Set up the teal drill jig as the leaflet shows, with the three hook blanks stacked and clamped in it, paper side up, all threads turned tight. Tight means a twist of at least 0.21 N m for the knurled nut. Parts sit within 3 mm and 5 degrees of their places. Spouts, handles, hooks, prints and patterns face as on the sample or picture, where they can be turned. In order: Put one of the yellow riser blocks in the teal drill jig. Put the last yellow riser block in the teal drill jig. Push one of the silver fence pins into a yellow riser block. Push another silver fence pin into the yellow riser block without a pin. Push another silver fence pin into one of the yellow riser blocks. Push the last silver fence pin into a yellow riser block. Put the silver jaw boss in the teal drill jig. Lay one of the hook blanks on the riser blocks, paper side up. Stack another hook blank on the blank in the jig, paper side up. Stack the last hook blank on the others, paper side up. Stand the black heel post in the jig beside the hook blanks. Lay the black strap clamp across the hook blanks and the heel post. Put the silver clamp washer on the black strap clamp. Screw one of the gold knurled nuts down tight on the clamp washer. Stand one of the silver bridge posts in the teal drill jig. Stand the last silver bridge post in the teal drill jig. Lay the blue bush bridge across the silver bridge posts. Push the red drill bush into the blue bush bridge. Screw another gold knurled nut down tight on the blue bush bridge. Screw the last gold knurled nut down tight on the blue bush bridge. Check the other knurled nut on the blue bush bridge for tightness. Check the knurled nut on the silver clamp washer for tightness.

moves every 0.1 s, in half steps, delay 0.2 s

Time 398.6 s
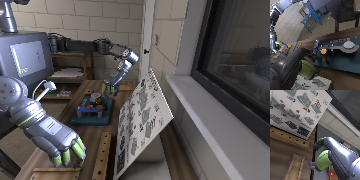C525 R454589325500600500598500479051t515514624i524579625m506579625r490541566l479539559e360529302 L471590425500600500576500565033t515478624i524429626m506429625r491460566l478461559e449543499

L525500536500462500500
L525500536500464500500e489494537
L525502536500464500500e488490538
L527502535500462500500e487496536
L526504538499462498500e487500536
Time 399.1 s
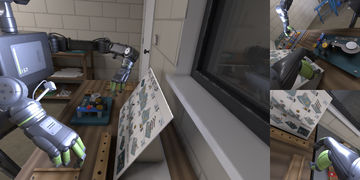C525 R454589325500600500598500479051t515514624i524579625m506579625r490541566l479539559e360529302 L478590434500600500548500588033t515478624i524429626m506429625r491460566l478461559e446543512

L525502536499462498500
L525502536500464500500
L525504536500464500500
L525506536499462498500
L525508536499462498500
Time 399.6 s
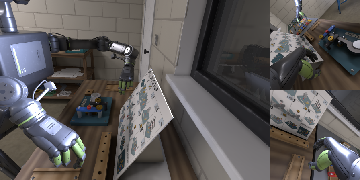C525 R454589325500600500598500479051t515514624i524579625m506579625r490541566l479539559e360529302 L486592444500600500515500599033t515478624i524429626m506429625r491460566l478461559e442542522

L525508536500464500500
L527510537500462500500
L527512537500462500500
L528514539500464500500e491490516
L529520541502464499500e490494514
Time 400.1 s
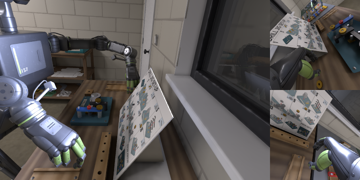C525 R454589325500600500598500479051t515514624i524579625m506579625r490541566l479539559e360529302 L495595454500600500476500597033t515478624i524429626m506429625r491460566l478461559e437543531

L532526544501462497500e490504514
L529538541499470498500e494512508
L525546536500484500500
L516542522500494500500
L505526509
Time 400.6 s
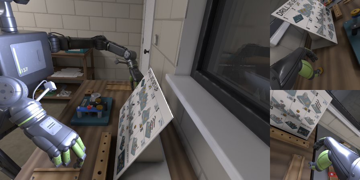C525 R454589325500600500598500479051t515514624i524579625m506579625r490541566l479539559e360529302 L502601464500600500449500586033t515478624i524429626m506429625r491460566l478461559e435543534

L499510503
hold
L498498501
hold
hold
